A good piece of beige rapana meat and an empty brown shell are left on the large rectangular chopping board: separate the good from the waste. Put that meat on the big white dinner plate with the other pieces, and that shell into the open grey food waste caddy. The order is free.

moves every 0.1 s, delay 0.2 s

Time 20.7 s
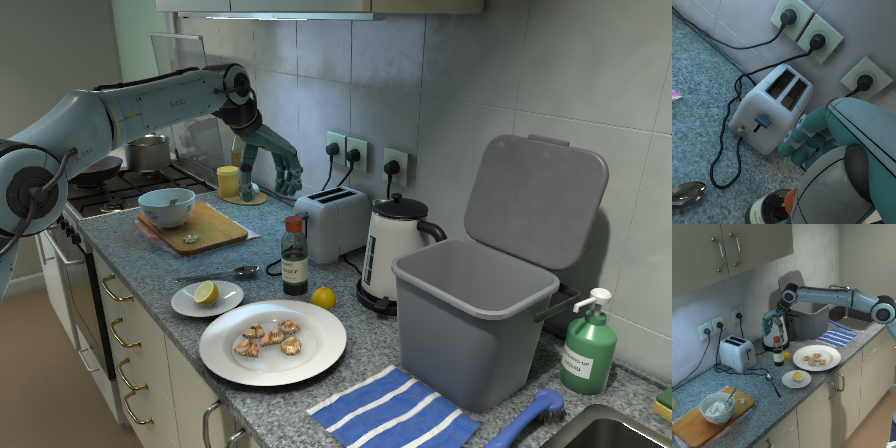C522 R460591516493600499564505577076t518509648i525602649m505603649r485603645l467606630e401550394

R455526557503483500500
R455527556503484500500
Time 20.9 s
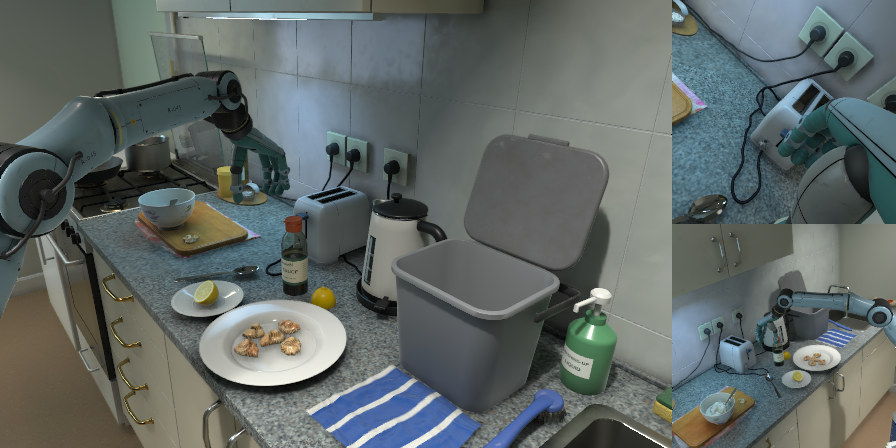C522 R452595525494600499556504582076t518509648i525602649m505603649r485603645l467606630e400553399

R455529555503484500500
R455530554503484500500
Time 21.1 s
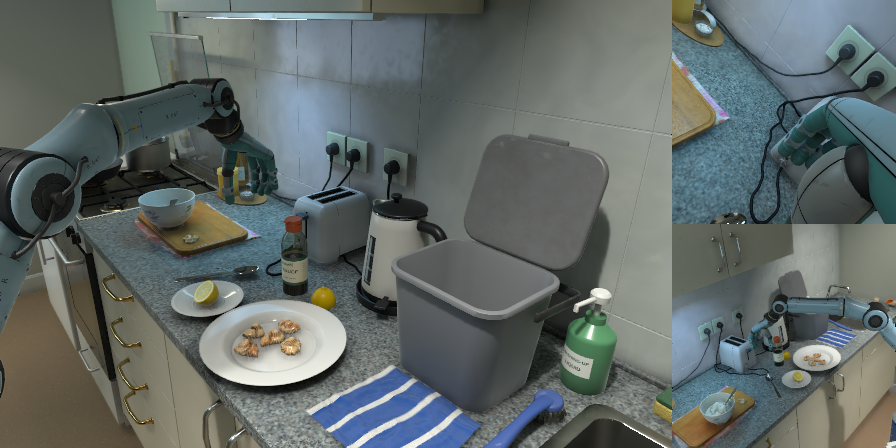C522 R445599534494600500548503588076t518509648i525602649m505603649r485603645l467606630e399556405

R455532552502484500500
R454535550502484500500
